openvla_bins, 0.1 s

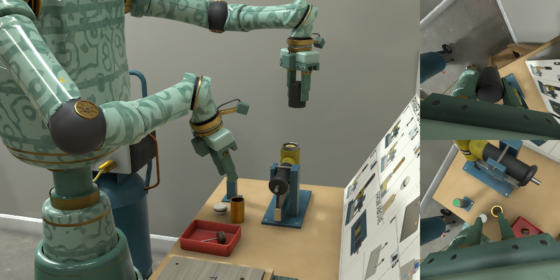R 39 74 1119, 34 81 48, 47 29 -83, 34. L 240 -123 1348, 2 95 31, 47 27 -84, 46. Base. Camera 1337, -3 -95 -31

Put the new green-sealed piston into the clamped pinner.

130 123 140 132 124 115 79 128 128 128 128 128 128 84 128 128 128
